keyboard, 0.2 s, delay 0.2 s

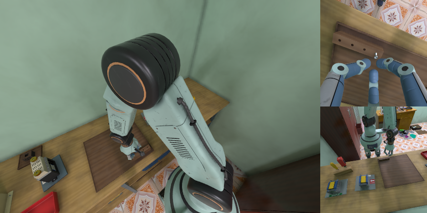R -163 660 237, 1 100 3, -88 2 -47, 13, tips 0 -15 147, 13 7 146, -13 7 146. Base. Camera 768, 0 73 68, 100 0 0

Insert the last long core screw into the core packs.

> f4
